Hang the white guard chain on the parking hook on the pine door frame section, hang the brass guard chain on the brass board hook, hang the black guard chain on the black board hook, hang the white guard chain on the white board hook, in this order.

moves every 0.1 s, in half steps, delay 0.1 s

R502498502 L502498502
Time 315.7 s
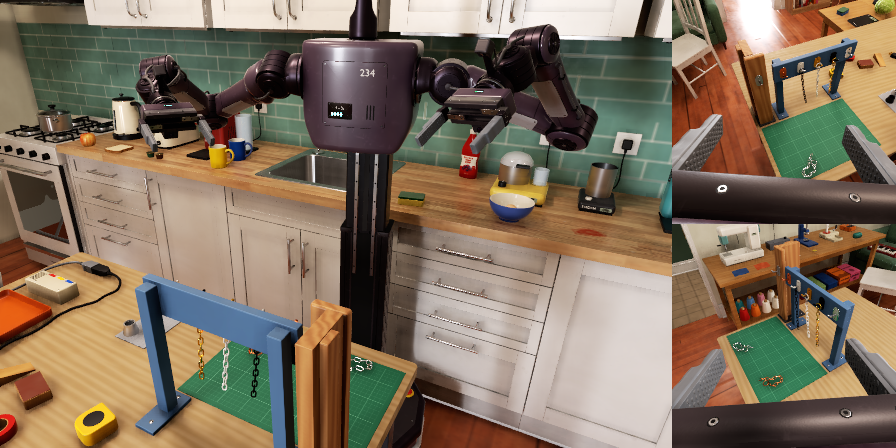C525 R425562492551539423418497443110e408567611 L551549445435552444440511580110e642557521

L494504501504500503500
L484514496507498507500
L471524490512498512500
L456534484518498517500
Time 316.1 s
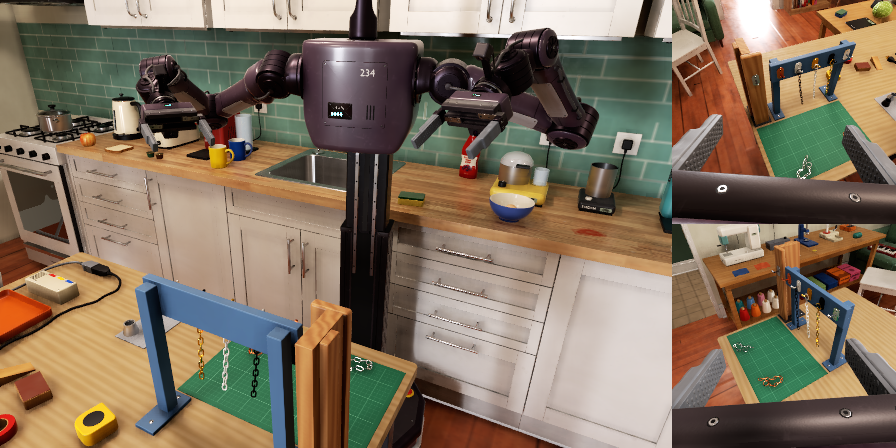C525 R425562492551539423418497443110e408567611 L548552444434552446439505579110e642556521

L463528487514496514500e503476490
L486512496e493510489
Le484534486
Le482536483
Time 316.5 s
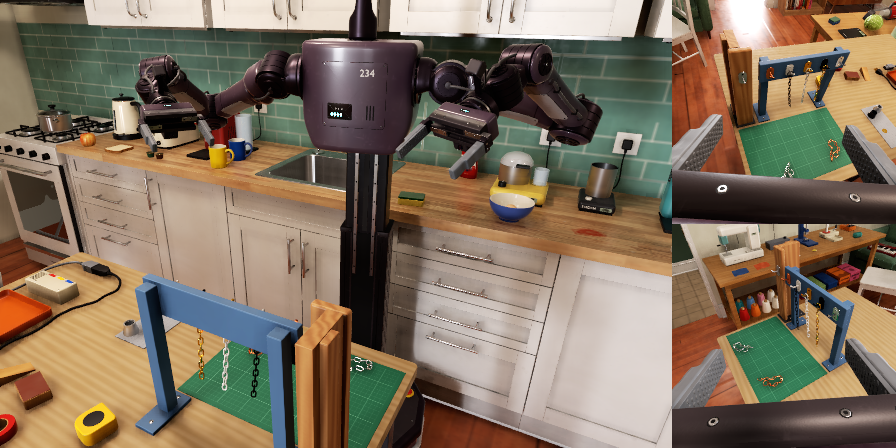C525 R424563491551539423418497443110e408567611 L542557442431551449438494578110e642553519

Le482534483
L488508498506500503460e483522477
L458526484517496510460
L435544473524494513460e475500450
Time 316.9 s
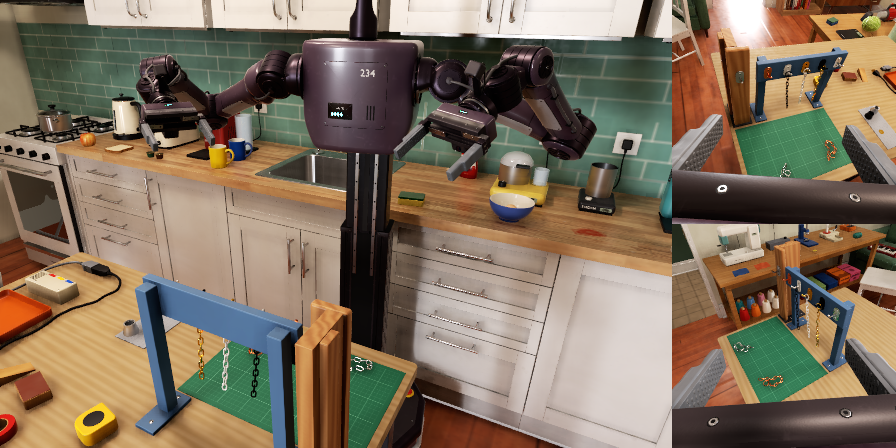C525 R425562492551539423418497443110e408567611 L540558441430551450438490578110e639561515

L424550469527492512500e447528430
R500500502 L414550468527492510500e428540421
L411550469526490504460e420536422
L411550473524490499460
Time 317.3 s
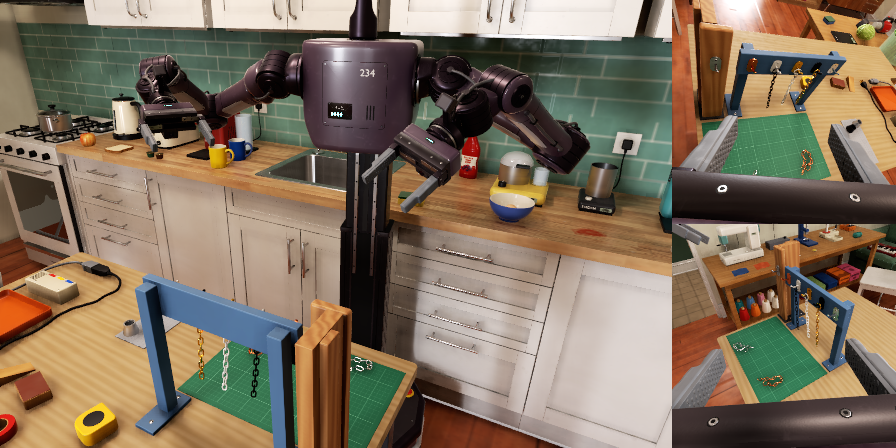C525 R425563491551539423418497443110e408567611 L522569433428555457435470570076e629564501

L411548475519490495470
L411548475515488492500
L413548476512486488500
L415550476506484483500
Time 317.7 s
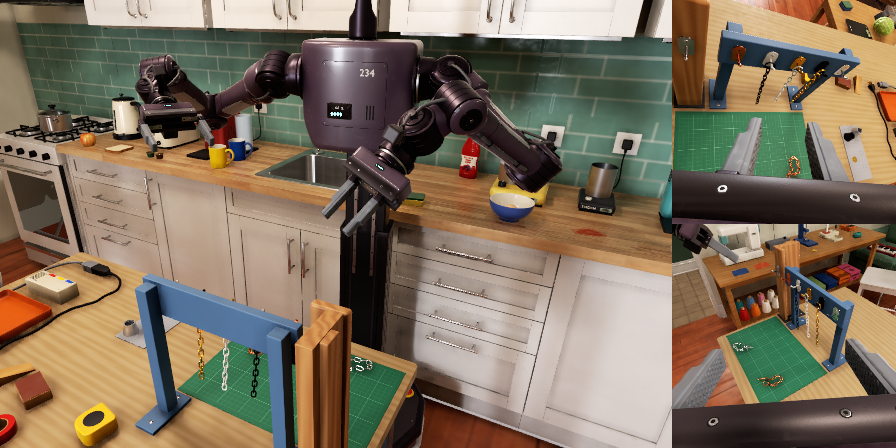C525 R424563492551539423418497443110e409567611 L502580427435564460428464559040e608570487

L415552476501484480500
L416554476495484479500
L420554477487484478500
L424552477481486477500
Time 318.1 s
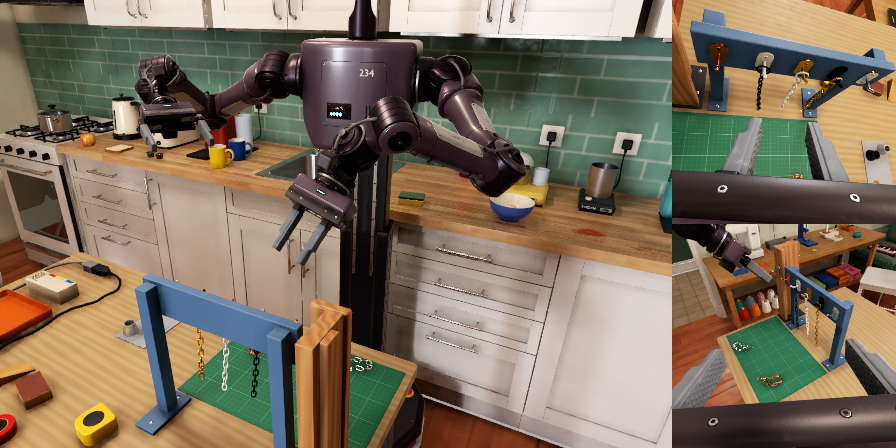C525 R424563492551539423418497443110e409567611 L485591422448572454418474551040e586569478

L436544481476488481500
L452534483476492485500
L467524487481494489500
L481514493489496494500
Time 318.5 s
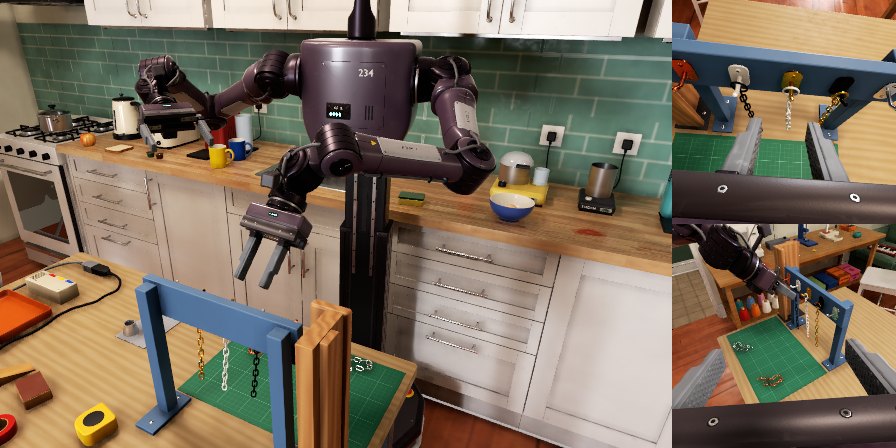C525 R424563492551539423418497443110e409567611 L470601417464571439412495547040e571567476

L492506499494498499500
hold
hold
hold
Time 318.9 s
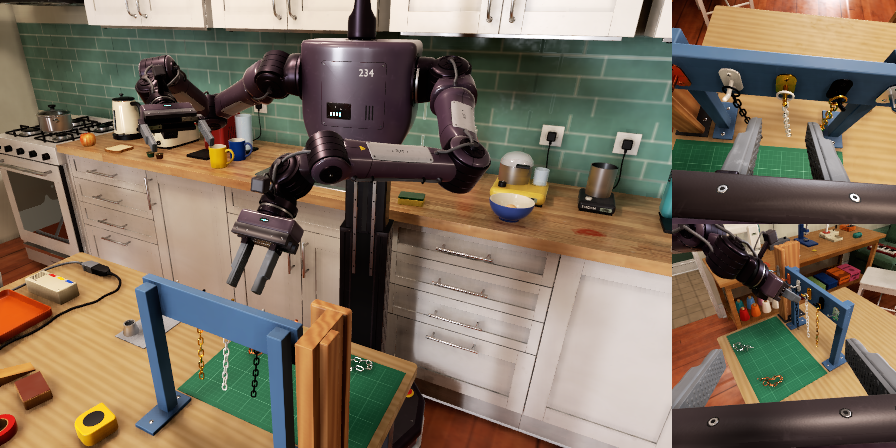C525 R424563492551539423418497443110e409567611 L467603416467568435411500545040e568566475

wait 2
L504498503
L505496505
hold
L504498503
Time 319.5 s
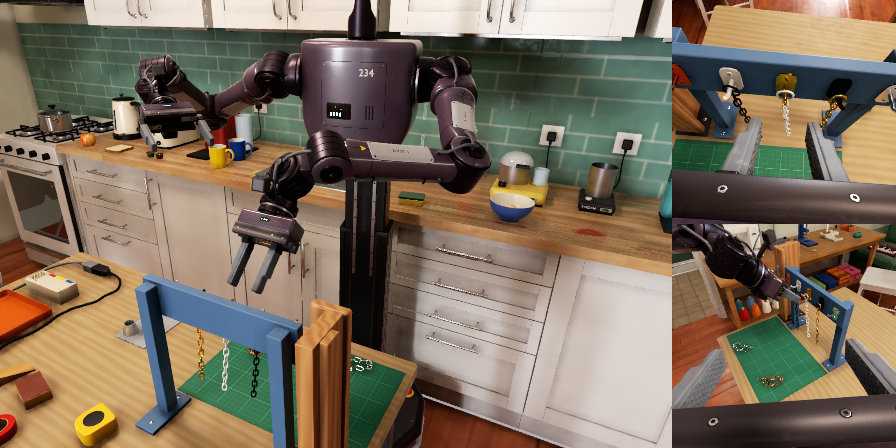C525 R424563492551539423418497443110e409567611 L467603416467568435411500545040e568566475

hold
L500500498
L496506487
L491512477
L486518470
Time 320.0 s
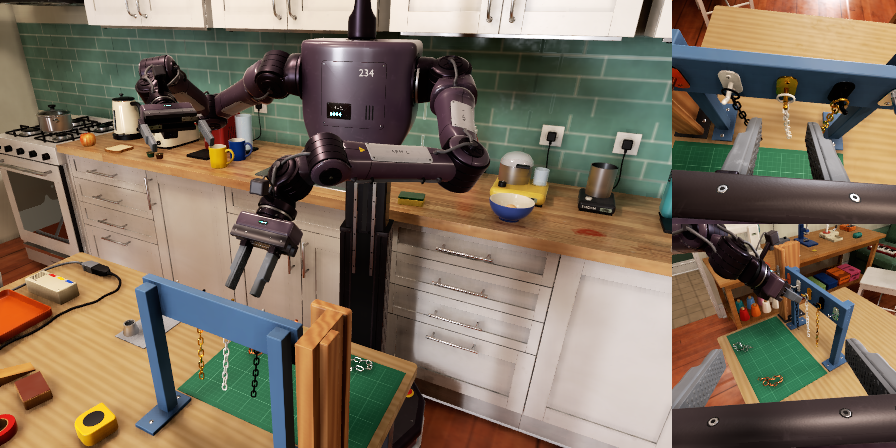C525 R424563492551539423418497443110e409567611 L466604414467568435411500545040e567566475

L485518466
L486516468
L491512477498500500475
L498504488
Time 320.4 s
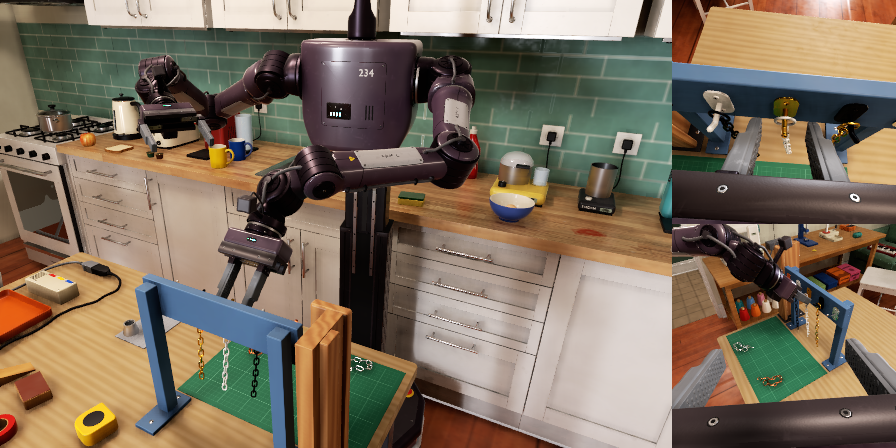C525 R424563492551539423418497443110e409567611 L462609406467569435411500545040e562564475

L500500498
hold
hold
hold
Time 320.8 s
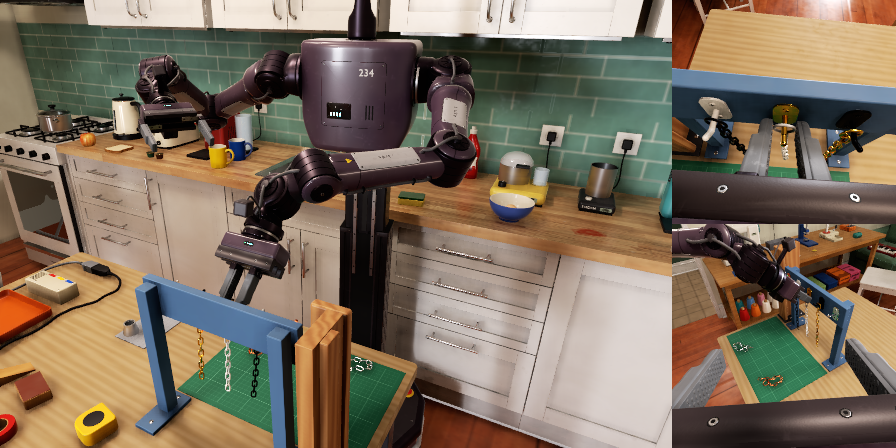C525 R424563492551539423418497443110e409567611 L462609405467568434411501545020e561563475

hold
hold
L505494505
L509492509
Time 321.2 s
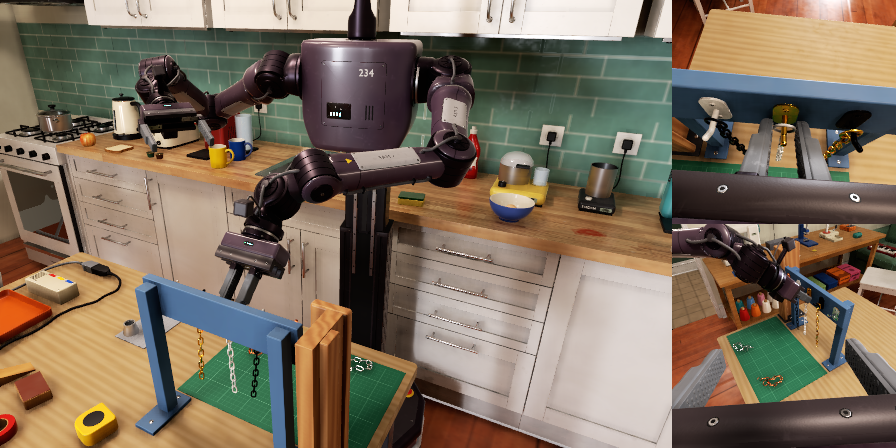C525 R424563492551539423418497443110e409567611 L462609405467568434411501545020e561563475

L510490514
L512488518
L513484522
L517482525
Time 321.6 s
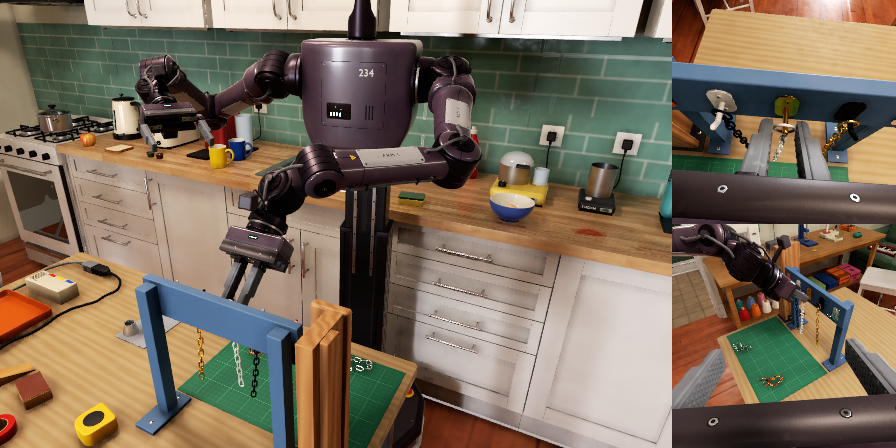C525 R424563492551539424418497443110e409567611 L463607408467568434411500545020e563564475

L529486524
L540492520
L552494503
L559496486
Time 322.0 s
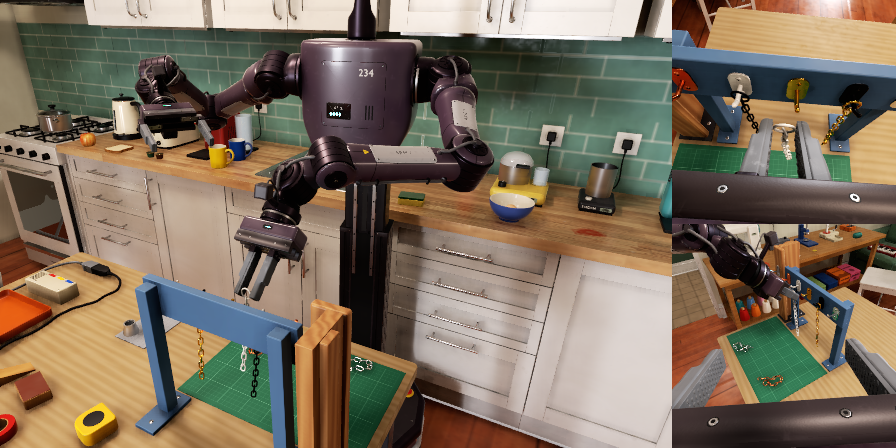C525 R424563492552539423418497443110e409567611 L470605413467568434411501545020e569565475

L570498475
L579498469
L582498463e558500506
L582498461
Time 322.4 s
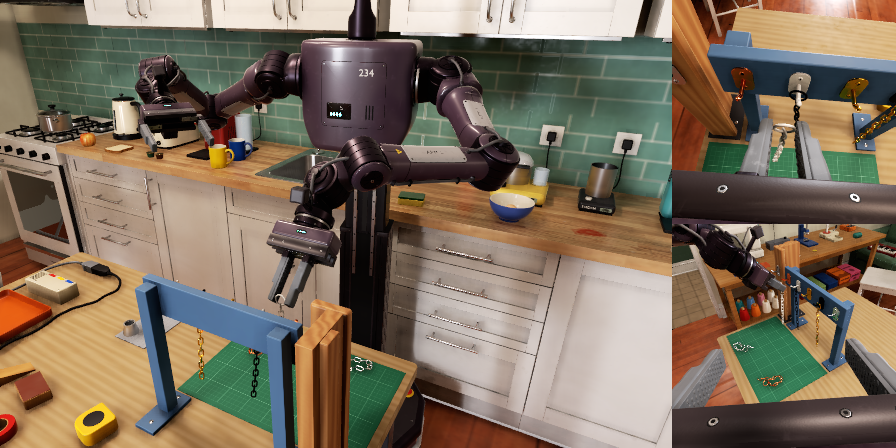C525 R424563492551539424418497443110e409567611 L485605406467568434411500545020e582565475

L580498461
L577498458
L566500461
L553502465
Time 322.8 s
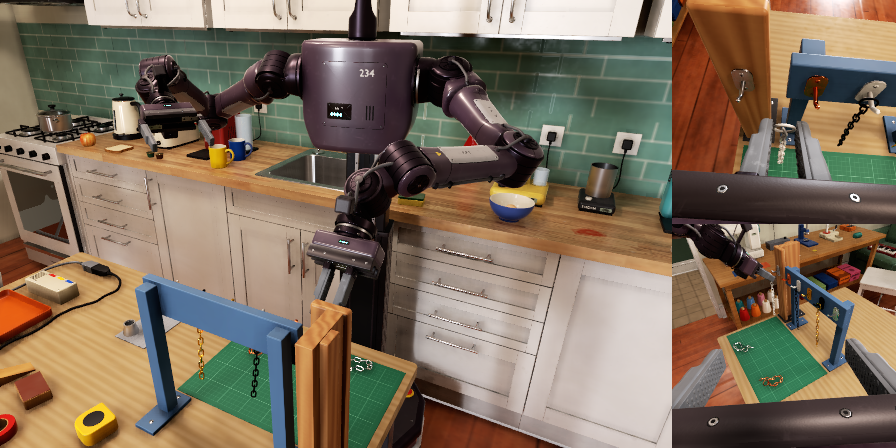C525 R424562492551539423418497443110e409567611 L502605397467568435411500545020e594564477

L539502469
L524502473
L512500484
hold
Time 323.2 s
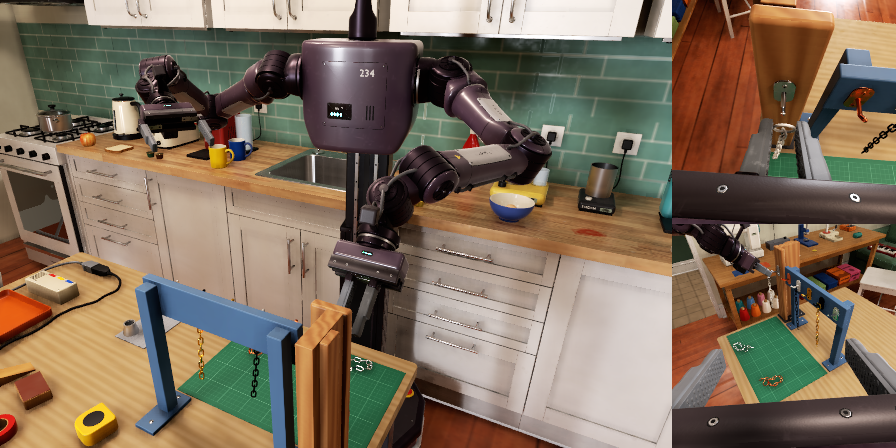C525 R424563492551539423418497443110e409567611 L509606390467568435411500545020e597562477

hold
hold
L501500494
L496504485
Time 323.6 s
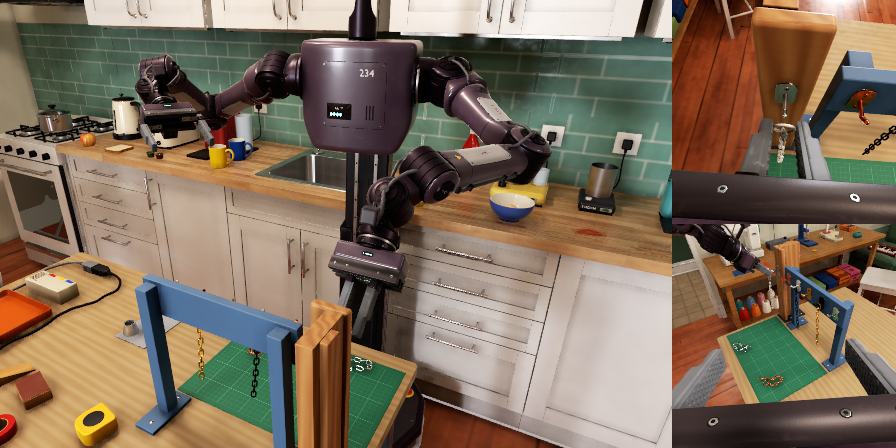C525 R424563492551539423418497443110e409567611 L509605390467568434411501545020e597562477

L492508483
L494512485
L494510487
L496508487
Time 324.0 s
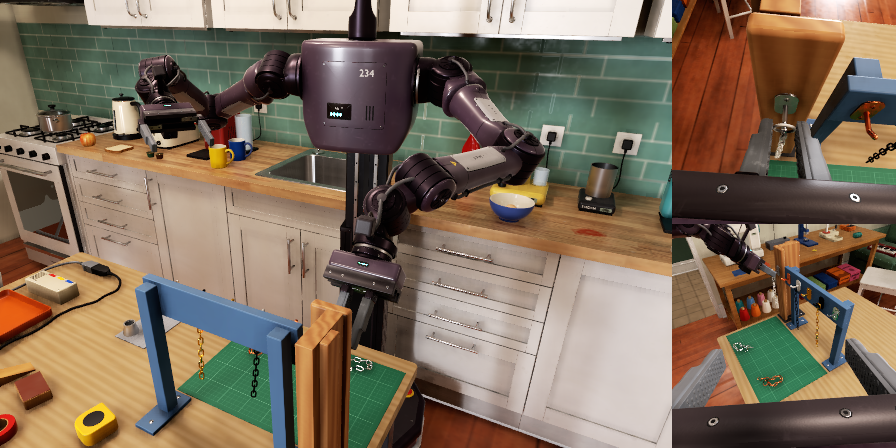C525 R424563492551539423418497443110e409567611 L507608386467568435411500545020e594562476

L497506492
L501504496
L502500498
hold
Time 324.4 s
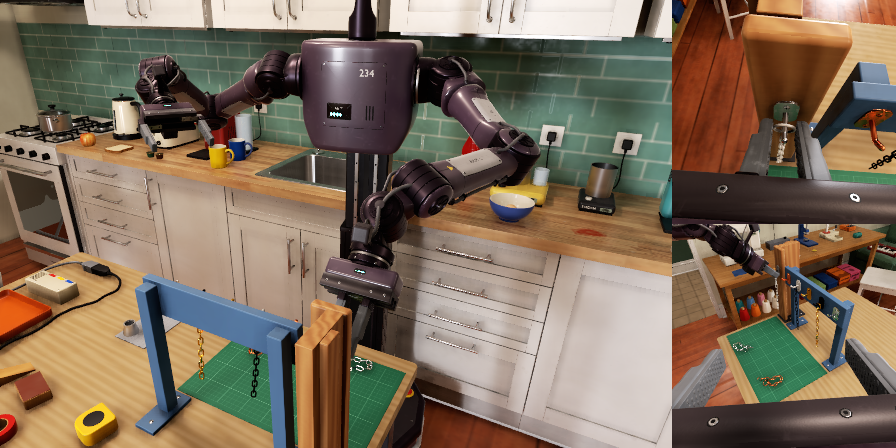C525 R424563492551539423418497443110e409567611 L506609383467568434411501545020e591562476

hold
L502498502500500502520
hold
hold
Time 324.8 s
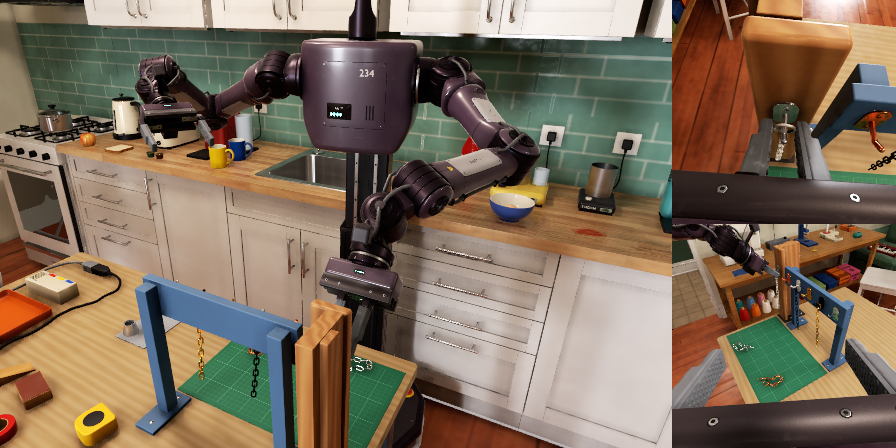C525 R424563492551539423418497443110e409567611 L506609383467568434411500545020e591562476

hold
hold
hold
L504500503
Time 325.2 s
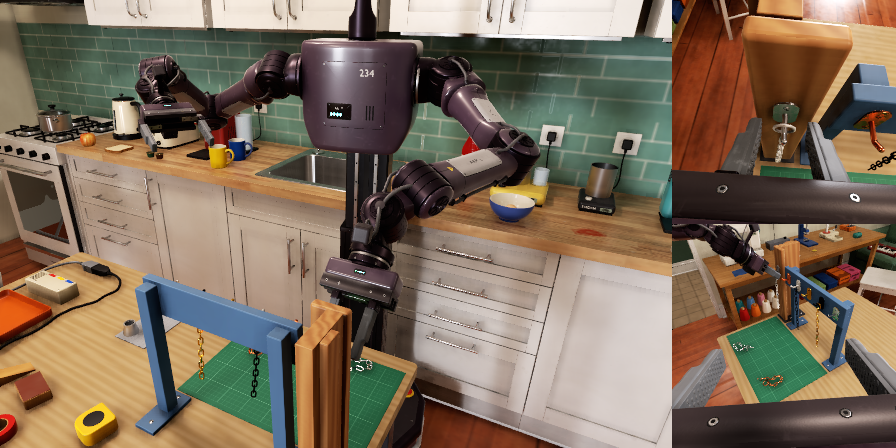C525 R424563492551539423418497443110e409567611 L506609383467568434411500545040e591562476

hold
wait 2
L507494509
L512492516502500500500
L517488525
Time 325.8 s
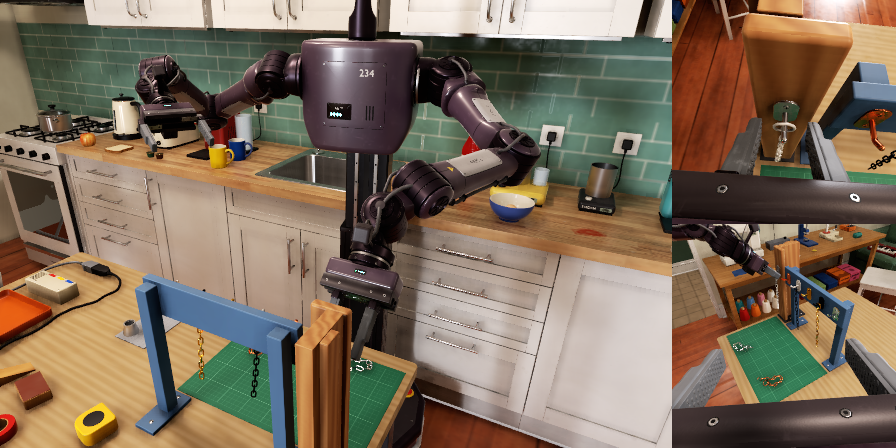C525 R424563492551539423418497443110e409567611 L506609384467568434411500545040e592562476

L515484534
L508484544
L494486546
L472492544
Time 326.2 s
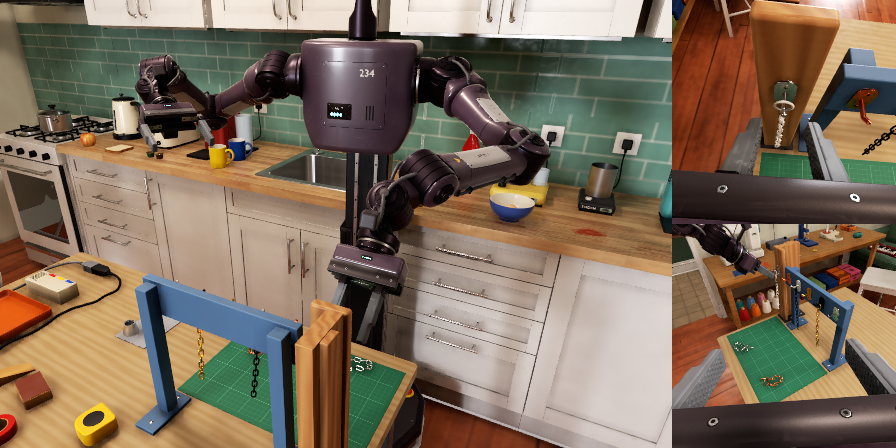C525 R424563492551539424418497443110e409567611 L509606391467568435411499545040e597562478

L452494542
L435496545
L424496550
L418498551
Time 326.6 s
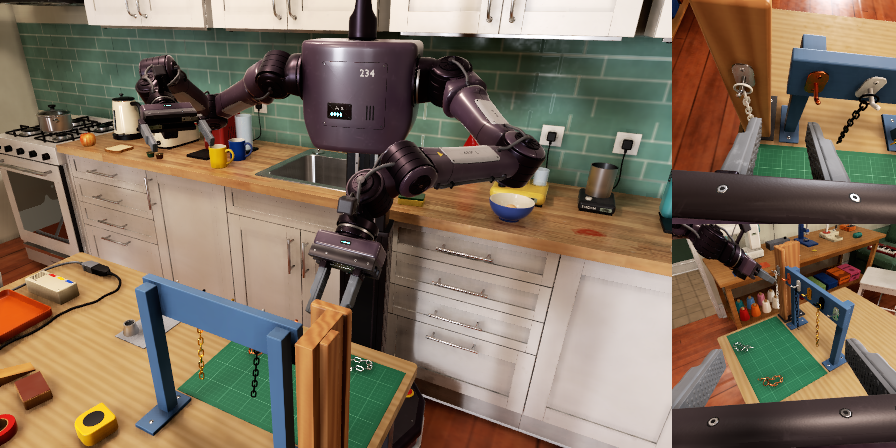C525 R424563492551539423418497443110e409567611 L501605399467568435411499545040e593564477

L419496547
L419496545
L417498545
L415500543
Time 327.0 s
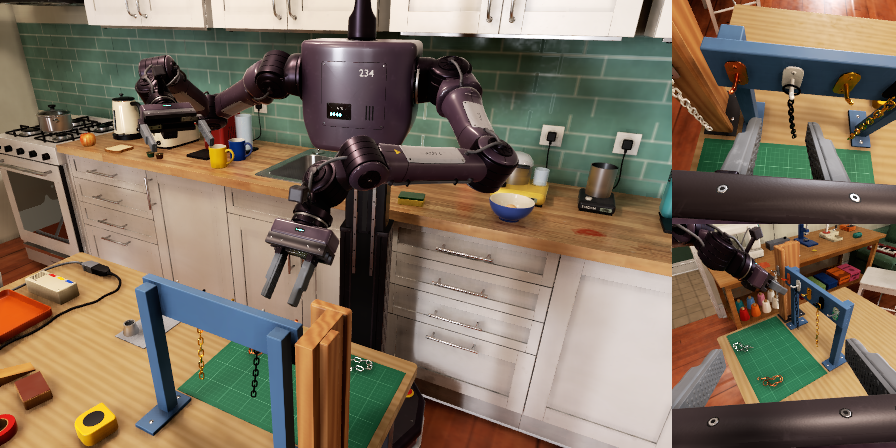C525 R424563492551539423418497443110e409567611 L480605411467568435411499545040e579566475

L416498541
L427498532
L438500524
L454500512
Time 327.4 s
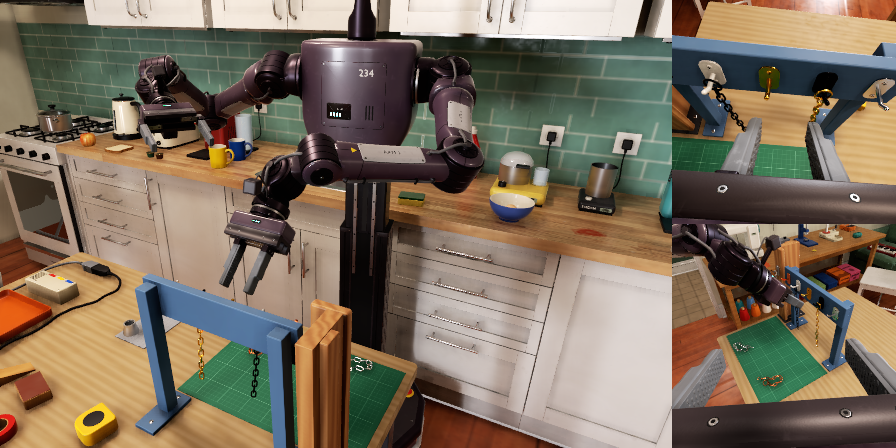C525 R424563492551539423418497443110e409567611 L461605419467568435411500545040e563566476

L467500504
L484500502
hold
hold
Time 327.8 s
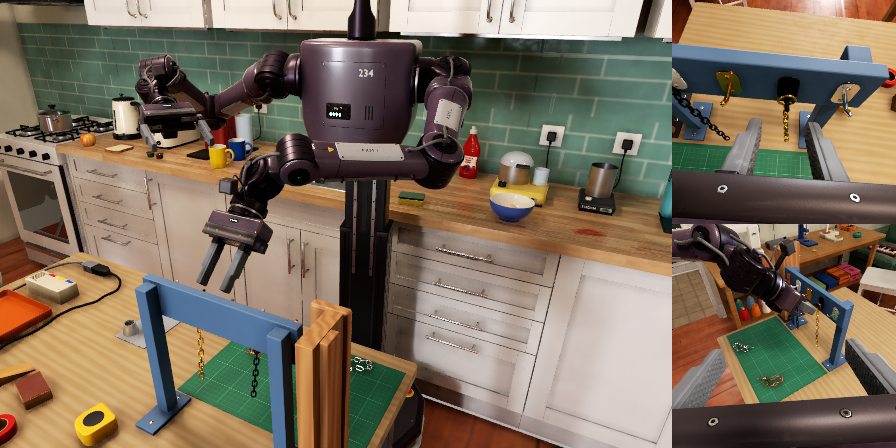C525 R424563492551539423418497443110e409567611 L453606420467568435411500545040e555565477

hold
hold
L494506485
L486512470
